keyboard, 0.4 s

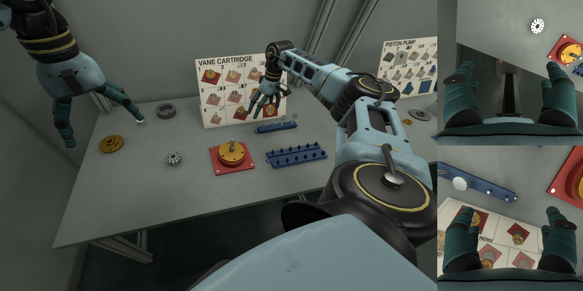R 192 450 590, -3 100 -3, -81 -4 -58, 112, tips 19 -66 131, 19 66 131, -19 66 131, -19 -66 131. L -237 239 266, 0 100 0, 81 0 58, 112, tips 19 66 131, 19 -66 131, -19 -66 131, -19 66 131. Base. Camera 576, 0 76 65, 100 0 0

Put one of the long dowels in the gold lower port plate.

R> d1 f1 w1
